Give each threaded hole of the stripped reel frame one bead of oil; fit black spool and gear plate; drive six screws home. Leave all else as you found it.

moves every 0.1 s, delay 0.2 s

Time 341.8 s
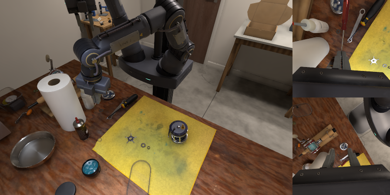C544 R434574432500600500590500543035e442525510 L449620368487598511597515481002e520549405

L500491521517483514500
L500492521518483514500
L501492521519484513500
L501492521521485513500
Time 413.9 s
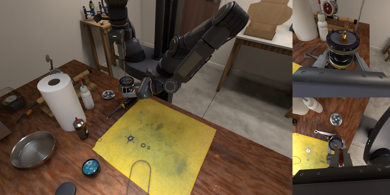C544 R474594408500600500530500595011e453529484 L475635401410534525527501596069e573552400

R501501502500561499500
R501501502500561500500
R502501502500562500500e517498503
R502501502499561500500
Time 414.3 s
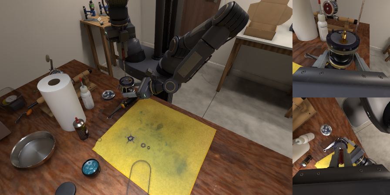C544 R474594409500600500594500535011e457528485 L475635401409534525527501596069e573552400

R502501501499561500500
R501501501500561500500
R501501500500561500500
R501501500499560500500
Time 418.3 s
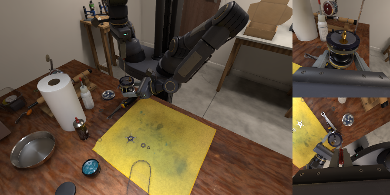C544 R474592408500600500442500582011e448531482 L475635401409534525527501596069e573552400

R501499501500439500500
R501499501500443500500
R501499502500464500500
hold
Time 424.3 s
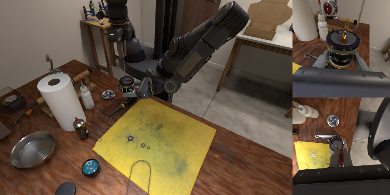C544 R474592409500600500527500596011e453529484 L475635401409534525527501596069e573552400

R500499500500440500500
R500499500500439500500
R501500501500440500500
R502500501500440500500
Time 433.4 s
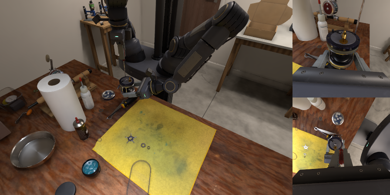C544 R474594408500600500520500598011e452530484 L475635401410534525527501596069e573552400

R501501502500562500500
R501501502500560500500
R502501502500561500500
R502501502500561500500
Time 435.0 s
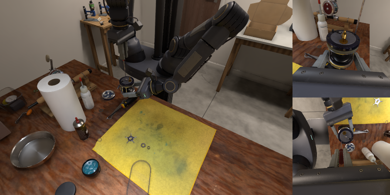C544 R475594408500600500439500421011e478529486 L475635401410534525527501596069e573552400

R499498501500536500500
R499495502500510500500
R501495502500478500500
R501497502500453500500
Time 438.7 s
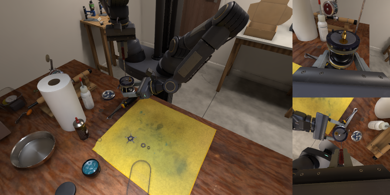C544 R475593408500600500401500486011e443534480 L475635401409534525527501596069e573552400

R499505501499504500500
R498504502500525500500
R498502502500547500500
R499501502500559500500
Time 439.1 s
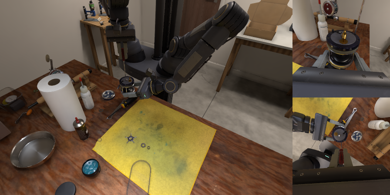C544 R475594408500600500400500492011e443534480 L475635401409534525527501596069e573552400

R499501502500560500500
R498501503500561500500
R498501503499561500500
R499501503499561500500
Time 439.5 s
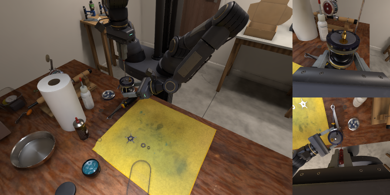C544 R474594408500600500428500569011e447532481 L475635401410534525527501596069e573552400

R500501503500561500500
R500501503500560500500
R500501503500561500500e515496504
R500501503500561500500
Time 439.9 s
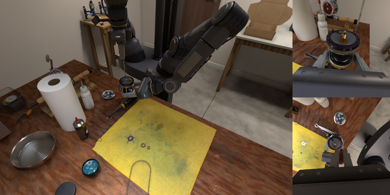C544 R474594408500600500509500600011e451530484 L475635401410534525527501596069e573552400

R501501503500561500500
R501501503500561500500
R501501503500561500500
R501501502500561500500
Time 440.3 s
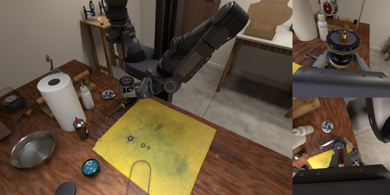C544 R474594409500600500584500555011e457528485 L475635401409534525527501596069e573552400

R501501502500561500500
R501501501500561500500e518499501
R501501501500562500500
R502501501500561501500
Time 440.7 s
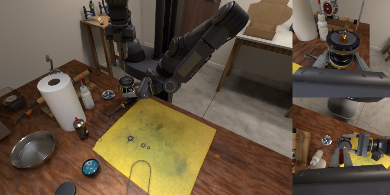C544 R475594409501600500595499469011e462527487 L475635401409534525527501596069e573552400

R501501501500561500500
R500501500500560500500
R500501500500562500500
R500501500500561500500
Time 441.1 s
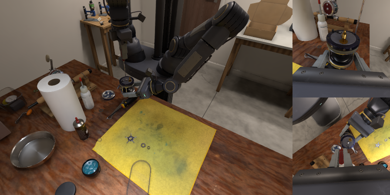C544 R475594409500600499535499406011e469527487 L475635401409534525527501596069e573552400

R500501500500560500500e521504497
R499501500500560500500
R499501501500560500500
R499501501500561500500
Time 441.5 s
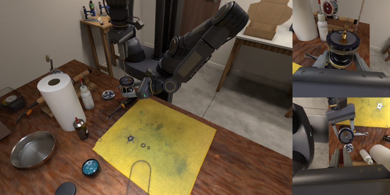C544 R475594408500600500448500414011e477528487 L475635401410534525527501596069e573552400

R499501501500557500500
R499498501500536500500
R500495502500510500500
R500495502500478500500
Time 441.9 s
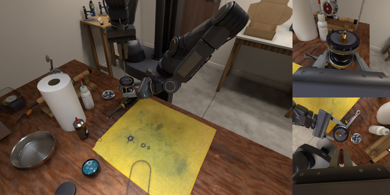C544 R475594408500600500402500481011e485530486 L475635401410534525527501596069e573552400

R501497502500453500500
R501499502500442500500
R501499503500440500500e484496502
R501499504500440499500
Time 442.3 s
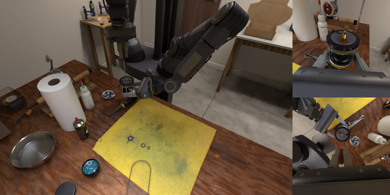C544 R475593408500600500418500442011e482530486 L475634401409534525527501596069e573552400

R501499503500440499500
R500499503500439500500
R499499503499440500500
R499499503500440500500
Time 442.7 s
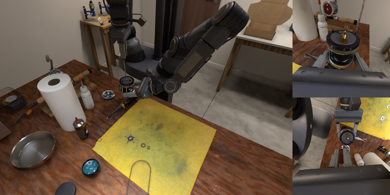C544 R475593408500600500494500400011e475528487 L475635401409534525527501596069e573552400

R499499503500440500500
R499499503500440500500
R498499503500440500500e488500500
R498500502500440500500
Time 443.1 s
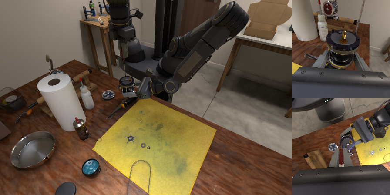C544 R475593409500600500574500433011e467527487 L475635401409534525527501596069e573552400

R498500501500439500500
R498499501500440500500
R498499501500440500500
R498499501499440500500
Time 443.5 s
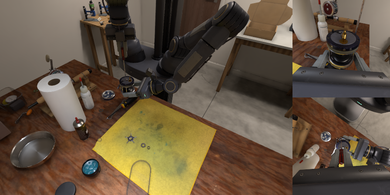C544 R474593409500600500599500516011e461528486 L475635401409534525527501596069e573552400

R499499501499440500500
R499499500500441500500
R499499500500440500500
R500500500500440500500e492503495
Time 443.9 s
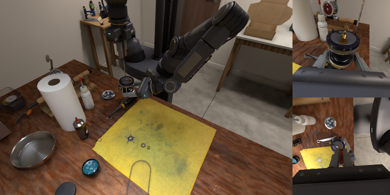C544 R474593409500600500548500588011e455528485 L475635401409534525527501596069e573552400

R500500500500441500500
R501499500500440500500
R500499500499440500500
R501499501499439500500
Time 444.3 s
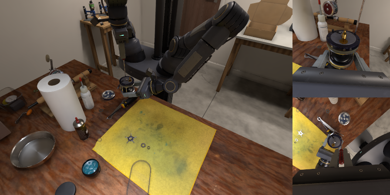C544 R474593408500600500462500593011e451530483 L475635401409534525527501596069e573552400

R501500501500440500500
R501500501500440500500
R501499501500444500500
R501499502500464500500
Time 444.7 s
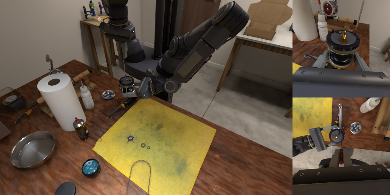C544 R474593408500600500404500529011e446532481 L475635401409534525527501596069e573552400

R500499502500487500500
hold
hold
R500503502
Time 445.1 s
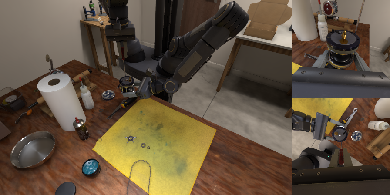C544 R475593408500600500401500486011e443534479 L475635401409534525527501596069e573552400

R500506502499504500500
R499504502500525500500
R499501501500547500500
R498501501500559500500
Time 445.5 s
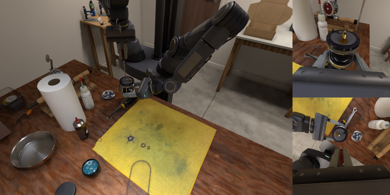C544 R475594408500600500400500492011e443534480 L475635401409534525527501596069e573552400

R498501502500561500500e513494506
R498501503500562500500
R499501503500562500500
R499501503500560500500
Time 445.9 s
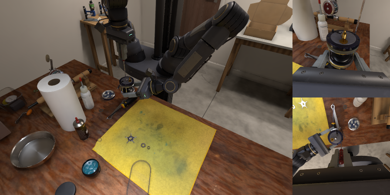C544 R474594408500600500429500570011e447532481 L475635401410534525527501596069e573552400

R499501503500560500500
R499501503500562500500
R500501503500561501500
R500501503500561501500
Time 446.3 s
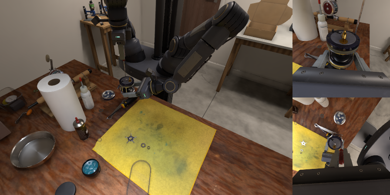C544 R474594408501600500509500600011e451530484 L475635401410534525527501596069e573552400

R500501503500561500500e515497504
R500501503500561500500
R501501503500561500500
R501501502500561500500
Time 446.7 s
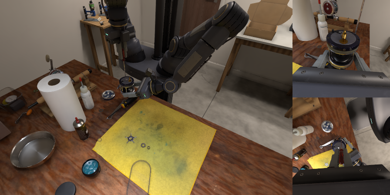C544 R474594409501600500584500554011e457528486 L475635401409534525527501596069e573552400

R501501502500561500500
R501501502500561500500
R502501501501562500500
R502501501501562500500e520501499
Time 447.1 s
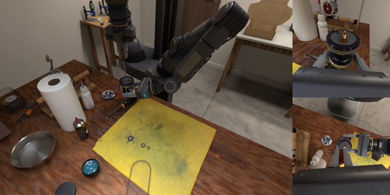C544 R475594409500600499595499469011e462527487 L475635401410534525527501596069e573552400

R501502501500561500500
R501501501500561500500
R500501500500561500500
R500501500500561500500
